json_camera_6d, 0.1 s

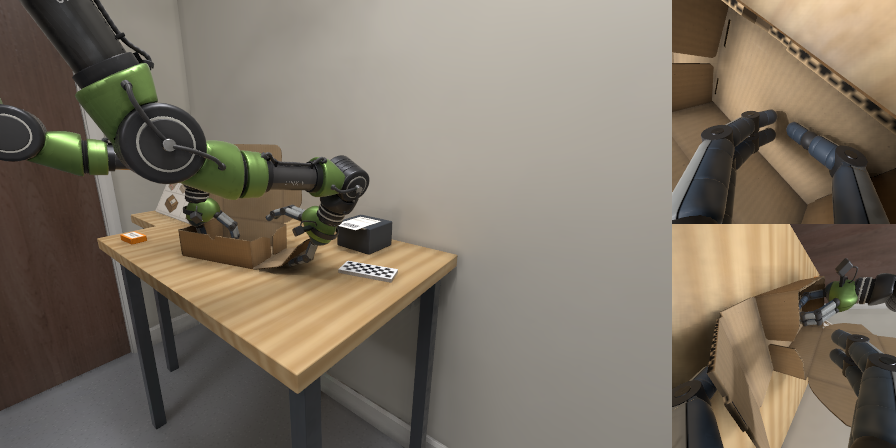R -127 36 794, -78 29 56, -37 -93 -4, 104, tips 0 -62 145, 12 59 147, -12 59 147. L -300 60 902, 50 82 28, -86 50 7, 10, tips 0 11 142, 12 -16 147, -12 -16 147. Base. Camera 325, 0 -96 -28
{"right": {"position": [-0.127, 0.036, 0.794], "rotation": [-0.504, 0.240, -0.829, -0.372, -0.927, -0.043], "gripper": 0.104, "thumb": [0.000, -0.062, 0.145], "index": [0.012, 0.059, 0.147], "middle": [-0.012, 0.059, 0.147]}, "left": {"position": [-0.300, 0.060, 0.902], "rotation": [0.082, 0.281, -0.956, -0.862, 0.502, 0.073], "gripper": 0.010, "thumb": [0.000, 0.011, 0.142], "index": [0.012, -0.016, 0.147], "middle": [-0.012, -0.016, 0.147]}, "base": [0.000, 0.000, 0.000]}

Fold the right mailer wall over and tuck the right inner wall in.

{"right": {"position": [-0.148, 0.004, 0.793], "rotation": [-0.473, 0.241, -0.847, -0.201, -0.966, -0.162], "gripper": 0.103, "thumb": [0.000, -0.061, 0.146], "index": [0.012, 0.059, 0.147], "middle": [-0.012, 0.059, 0.147]}, "left": {"position": [-0.304, 0.078, 0.904], "rotation": [0.082, 0.274, -0.958, -0.868, 0.491, 0.066], "gripper": 0.048, "thumb": [0.000, 0.049, 0.149], "index": [0.012, -0.016, 0.147], "middle": [-0.012, -0.016, 0.147]}, "base": [0.000, 0.000, 0.000]}
